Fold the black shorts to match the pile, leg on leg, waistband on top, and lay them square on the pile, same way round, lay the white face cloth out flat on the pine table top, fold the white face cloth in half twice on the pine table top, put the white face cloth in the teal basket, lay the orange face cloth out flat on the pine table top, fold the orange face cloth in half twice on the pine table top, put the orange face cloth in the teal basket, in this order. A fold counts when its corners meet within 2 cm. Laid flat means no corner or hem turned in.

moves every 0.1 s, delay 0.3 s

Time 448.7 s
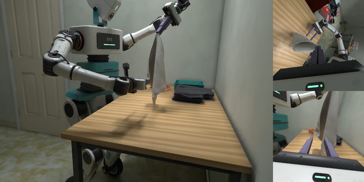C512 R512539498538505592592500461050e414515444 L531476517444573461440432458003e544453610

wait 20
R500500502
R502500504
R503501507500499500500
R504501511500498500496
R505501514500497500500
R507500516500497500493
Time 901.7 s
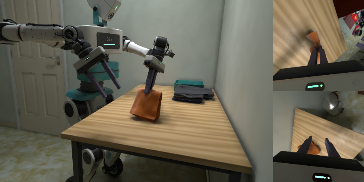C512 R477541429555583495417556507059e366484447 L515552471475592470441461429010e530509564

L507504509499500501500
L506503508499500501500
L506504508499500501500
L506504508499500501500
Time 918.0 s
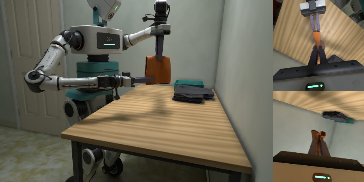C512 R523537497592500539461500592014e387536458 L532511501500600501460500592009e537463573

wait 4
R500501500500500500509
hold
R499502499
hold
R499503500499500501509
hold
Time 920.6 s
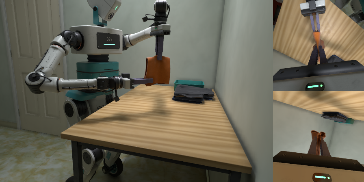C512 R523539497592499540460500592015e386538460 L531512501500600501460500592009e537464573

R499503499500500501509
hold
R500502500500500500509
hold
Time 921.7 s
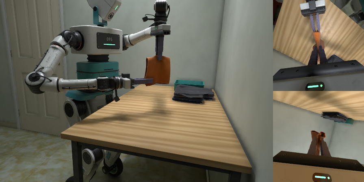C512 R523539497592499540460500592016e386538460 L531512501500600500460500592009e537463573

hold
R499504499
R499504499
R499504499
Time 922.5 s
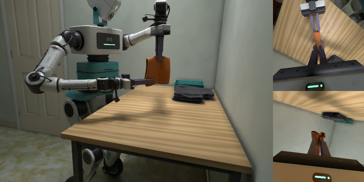C512 R522540497592499540460500592016e386538459 L531512501500600501460500592009e537464573

hold
R499503499
hold
hold
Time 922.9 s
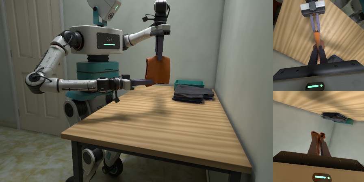C512 R523540497592499540460500592016e386538460 L531512501500600501460500592009e537464573

hold
R499503500500501501490 L500498500498501500500
R499502500 L500498500496501499500
R500502499499500501500 L501498500495500498500
R500502499 L500498500493500497500
R500501499 L500499500491500496500
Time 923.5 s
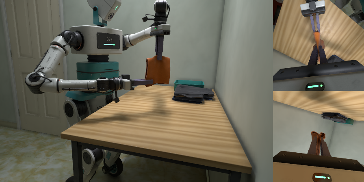C512 R522540497592499539461500592016e386538460 L531512501500600499461501592009e537464573

R500500499500500501495 L500498501490501496500
R500500499500500500495 L500498500490501496500
R500500499500500500495 L500499500489500496500
R500500500 L500499500489500496500e508500522
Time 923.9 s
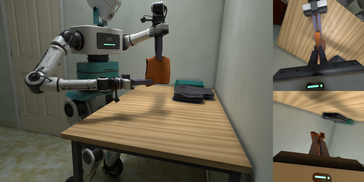C512 R523540496592500540460500592011e386537459 L531512501505599489461512591009e541464579

R500499500 L500499500489500495500
R500498499 L500499500489500495500
R500498499 L500500500489500496500
L500499500490500496500
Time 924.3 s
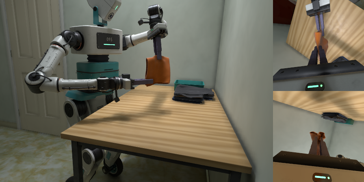C512 R523540496592500540460500592011e387537459 L531511501511596474462528588008e545465588

R501498500 L500499500490500495500
L500500500491500496500
R500499500 L500500500492500497500
R500499500 L500500500494500497500
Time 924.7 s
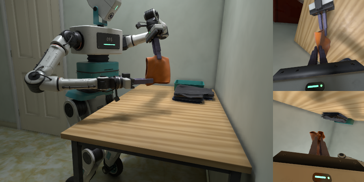C512 R523539496592500540460500592011e387536458 L531511501517590459465544582008e548467596

R500499500500500500512 L500500500495500498500
hold
hold
L500499500
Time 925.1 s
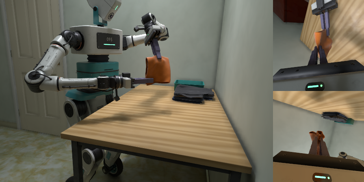C512 R523538496592500540460500592011e387536458 L531511501522583449467555577008e549469601

hold
hold
hold
hold
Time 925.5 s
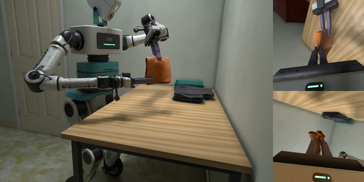C512 R523538496592500540460500592023e387536457 L531511501522582447468557576008e549470602

hold
hold
R500500500500500500511
hold
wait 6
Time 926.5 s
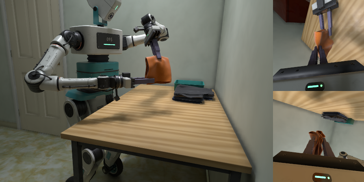C512 R523538496592500540460500592034e387536457 L531511501522582447468557576008e549469602

hold
hold
hold
hold
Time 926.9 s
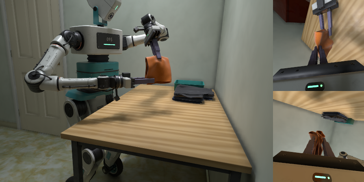C512 R523538496592500540460500592034e387536457 L531511501522582447468557576008e549469602

hold
R500500500500500500510
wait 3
R500499500
R500497500
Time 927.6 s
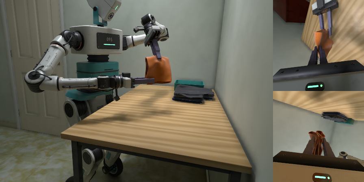C512 R523538496592500540460500592043e387536457 L531511501522582447468557576008e549469602

R500495500
R500493500500500500503
R500493500500500500496
R500493500
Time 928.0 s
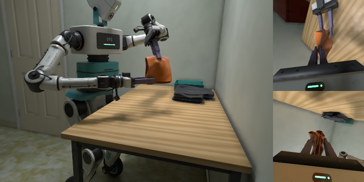C512 R523538496592500540460500592044e387535457 L531511501522582447468557576008e549469602

R500495500500500500490
R500497500500500500490
R500499500500500500493
hold
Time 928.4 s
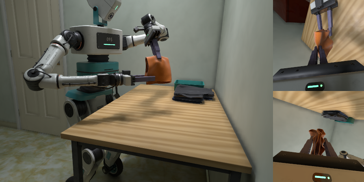C512 R523535496592500540460500592047e387533455 L531511501522582447468557576008e549469602

R500501500500500500489
R500502500
R500502500
R500503500
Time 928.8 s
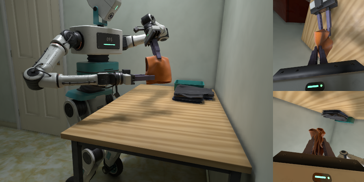C512 R523534496592500540460500592026e387532455 L531511501522582447468557576008e549469602

R500504500
R500504500
R500503500
R500502500
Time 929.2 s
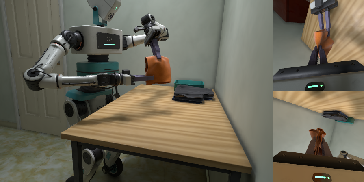C512 R523535496592500540460500592024e387533455 L531511501522582448468557576008e549469602

R500502500
R500502500
hold
hold
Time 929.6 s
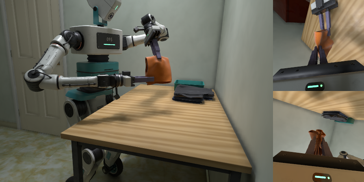C512 R523536496592500540460500592024e387534456 L531511501522582448468557576008e549469602

hold
R500500500500500500508
hold
hold
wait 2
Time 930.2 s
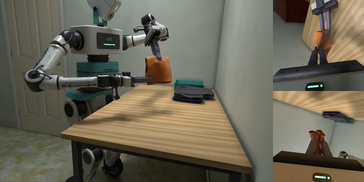C512 R523537496592500540460500592024e387535457 L531511501522582448468557576008e549469602

hold
hold
hold
hold
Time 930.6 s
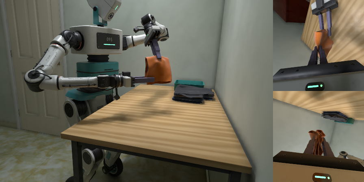C512 R523537496592500540460500592032e387535457 L531511501522582447468557576008e549469602

R500501500
R500501499
R500501499
R500502500
R500503500
R500503500
R500503500
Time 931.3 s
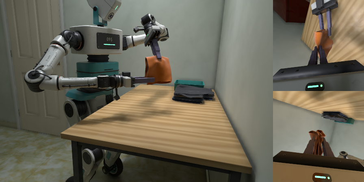C512 R523537496592500540460500592032e387535457 L531511501522582447468557576008e549469602

R500503500
R500503500
R500503500
R500502500
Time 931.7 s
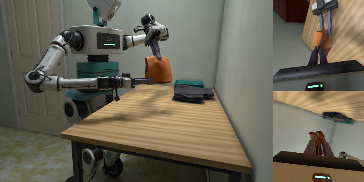C512 R523539496592500540460500592032e387536458 L531511501522582447468557576008e549469602

R500502500
R500501500
hold
hold
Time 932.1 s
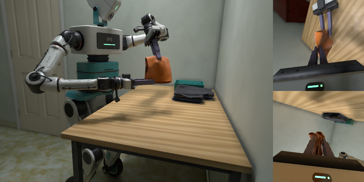C512 R523540496592500540460500592032e387537459 L531511501522582447468557576008e549469602

R500500500500500500540
R500500500500500500540
R500500500500500500540
R500500500500500500533
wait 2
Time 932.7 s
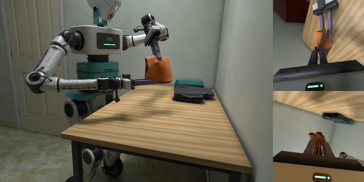C512 R523540496592500540460500592042e387537459 L531511501522582447468557576008e549469602

hold
hold
hold
L500500500501500500500
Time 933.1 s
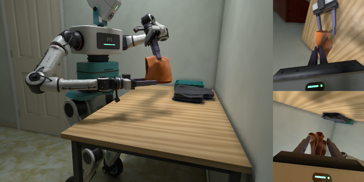C512 R523540496592500540460500592075e387537459 L531511501522582447468557576008e549469602

R499499501 L500500500503500501500
R498499501 L501500499505500502500
R498498501 L500499499507500503500
R498495500 L500500500509500504500
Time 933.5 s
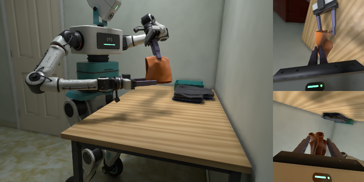C512 R523540496592500540460500592075e387537459 L531511501522583448468556576008e549469602

R499491500500500500494 L500500500511500505500
R499488501500500500495 L500500500511500505500
R499485501500500500490 L499500500511500505500
R499482501500500500492 L499500501511500504500
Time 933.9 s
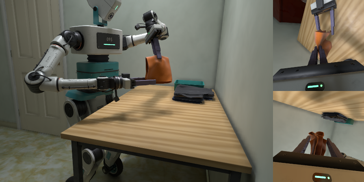C512 R522539496592500540460500592075e386536458 L532511501518588457465547581008e548467597

R499478500500500500496 L500500500512500504500
R500475500 L500500500512500505500
R500472500500500500492 L499500500511500505500
R500470500 L500500500510499504500
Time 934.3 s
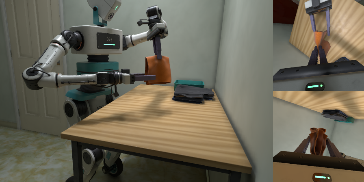C512 R522532496592500539461500592070e387531454 L531511501512595473463530588008e545465589

R499470500 L500500500510499504500
R499474500 L500500500508500504500
R500478501 L500501501506500503500
R500484501 L500501501505500501500
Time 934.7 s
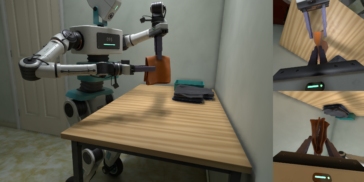C512 R522520496592500539461500592062e389519446 L531511501505599489461512591008e541464580

R500489500 L500500500503500501500
L500499500502500501500
hold
hold
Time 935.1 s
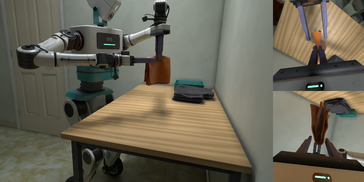C512 R522511497592500539461500592062e390507442 L532511501501600499460502592008e538464574

hold
hold
hold
hold
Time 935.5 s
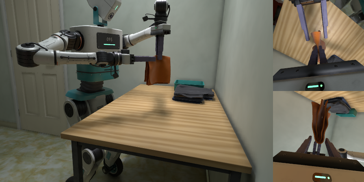C512 R522509496592500539461500592062e390506442 L532511501500600500460500592008e537464573

hold
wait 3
R500505500500500500538
R501511499500500500536
R501518499
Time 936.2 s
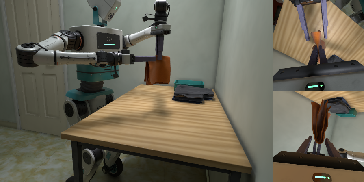C512 R522509496592500539461500592062e390506442 L532511501500600500460500592008e537464573

R501522498502500501533
R500524497505500502500
R500524497506500503500
R500524498507500503500e495523512
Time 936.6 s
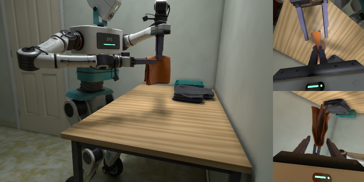C512 R522514496592500539461500592085e390511443 L532511501500600500460500592008e537464573

R500523499507500503490
R500520499506500503500
R500515499505501502492
R499509500505501502500
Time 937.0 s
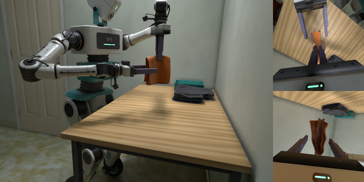C512 R522524495592500540461491591096e388523449 L532511501500600500460500592008e537464573

R499505501506500503491
R499504501506500503500
R499504501506500503491
R499503502507500503500
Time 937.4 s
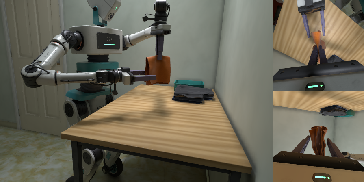C512 R522531495592500539462481590078e386529453 L532511501500600500460500592008e537464573

R499504502507500503493
R499504501506500503500
R499504501506500503493
R500503502505500502500
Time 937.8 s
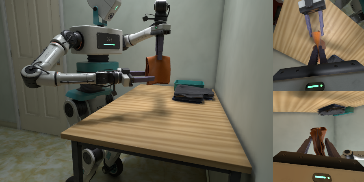C512 R522533495592500539463471588060e386530453 L532511501500600500460500592008e537464573

R501503502504500502493e500507505
R501503502504500502500
R501503502504500502497
R501503502504500502500
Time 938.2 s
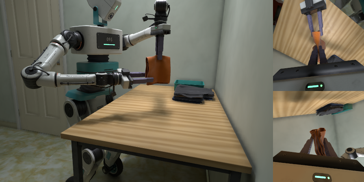C512 R521534496592500539464462585046e386531454 L532511501500600500460500592008e537464573

R501503502504500501497
R501502502503500501500
R501502501502500501500
R501502501
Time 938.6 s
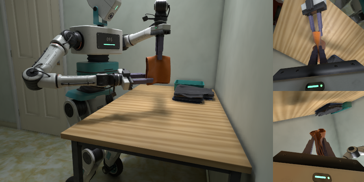C512 R522536497592501539465455582036e386533455 L532511501500600500460500592008e537464573

R502502501501500500497
R502501501501500500500
R502501501501500501500
R501502501501500501500
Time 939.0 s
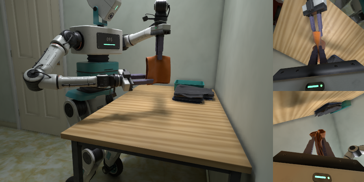C512 R522537498592500539466452581033e387534456 L532511501500600500460500592008e537464573

R501502501
hold
hold
hold
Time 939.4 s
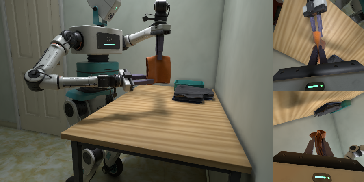C512 R523537498592500539466451580030e387534456 L532511501500600500460500592008e537464573

hold
R501500500500500500493
R501500500500500500490
R501501500500500500490
R501501500500500500490
R500501500500500500497
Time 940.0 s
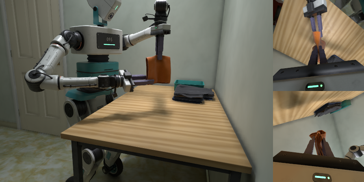C512 R523538498592500539466450580030e388535456 L532511501500600500460500592008e537464573

hold
R500500501
R500499500500500500491
R500500500
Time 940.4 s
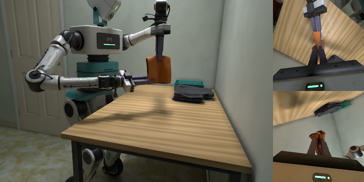C512 R524538498592500539466450580018e388535457 L532511501500600500460500592008e537464573

hold
R500500500500500500494
R500500500500500500494
R500500500500500500495
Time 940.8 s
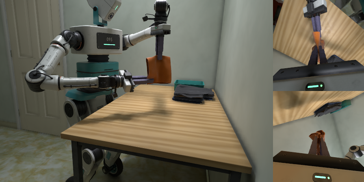C512 R524538498592500539466450580012e388535456 L532511501500600500460500592008e537464573

R500500500500500500495
R500500500500500500495
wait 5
R500501500498500499500 L500500500
R500502500496500498500 L500501500500500500500
R501502499494500497500 L500501501499500500500e502497505
R501503499491500497500 L501501501498500499500
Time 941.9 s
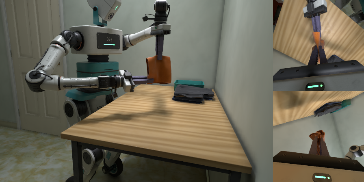C512 R524538498592500539466450580011e388535457 L532511501500600500460500592008e537464573

R501504499489500496500 L501501501498500499500
R502504498487500495500 L501503501498500499500
R503504497486500494500 L501503501498500499500
R503504497486500494500 L501503501498500500500
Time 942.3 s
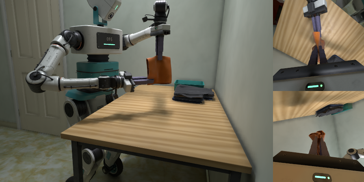C512 R524539498592500539464461585011e388536458 L532512501501600498460503592008e538463575

R503504497487500494500 L502504500497500500500
R504505496487500494500 L502505500497500499500
R504504496486500494500 L502505500498500499500
R504504496486500494500e503504503 L502505500498500499500
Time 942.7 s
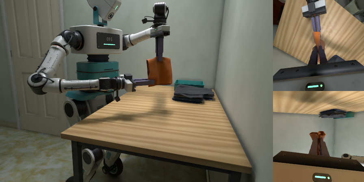C512 R525540497592500539461481590011e388539460 L532513501502600494460506592008e540464577

R505504495487500494500 L502505500497500498500
R505504495487500494500 L503506500496500498500
R505504495486500495500 L503506499495500498500
R505504494486499495500 L503506499494500498500
